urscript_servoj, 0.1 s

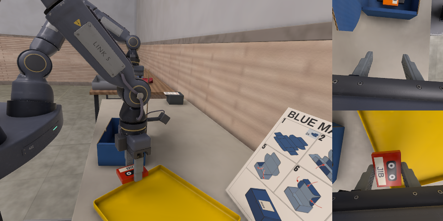R joints -13 46 -10 98 -21 39 -5, 486 -155 74, 0 0 -100, 47 -89 0, 51. L joints 31 21 18 100 -17 59 -95, 434 315 192, 0 -21 -98, -100 0 1, 58. Torso joints 549. Base. Camera 524 -588 397, 9 94 -32, 100 -8 6
servoj([-0.2219, 0.8059, -0.1684, 1.7187, -0.3600, 0.6862, -0.0956]) # right
rq_move(137) # right
servoj([0.5423, 0.3736, 0.3196, 1.7379, -0.2932, 1.0346, -1.6618]) # left
rq_move(121) # left
set_torso([0.549])
set_base([0.000, 0.000, 0.0000])

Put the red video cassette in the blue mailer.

servoj([-0.3137, 0.7479, -0.1907, 1.8305, -0.3554, 0.6584, 0.0109]) # right
rq_move(144) # right
servoj([0.5419, 0.3749, 0.3194, 1.7365, -0.2937, 1.0347, -1.6614]) # left
set_base([0.000, 0.000, -0.0002])
